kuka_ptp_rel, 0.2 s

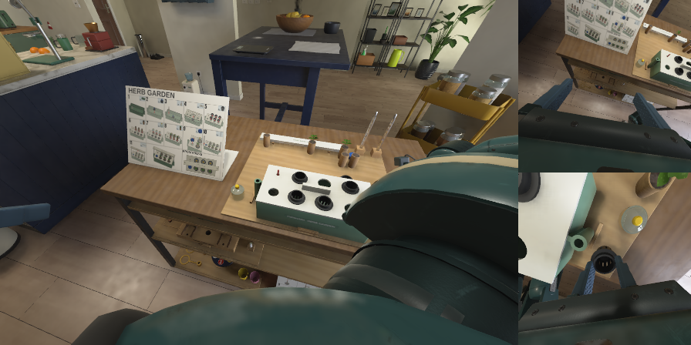R joints 51 131 -94 126 -88 47 3, 121 -525 83, 0 0 -100, -19 -98 0, 37. L joints 119 68 -102 131 -87 52 -158, 429 149 319, 50 -51 -70, -71 -71 1, 110. Torso joints 380. Base. Head -35 44. Camera 97 -48 533, 59 -42 -69, -58 -82 0

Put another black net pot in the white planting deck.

R: PTP_REL {A1 1.24, A2 5.92, A3 8.35, A4 2.59, A5 6.86, A6 8.17, A7 -3.08}
R: GRIP(31.5)
L: PTP_REL {A1 -0.14, A2 -0.06, A3 -0.11, A4 0.02, A5 -0.23, A6 -0.13, A7 0.10}
SET_torso({t1 1.1})
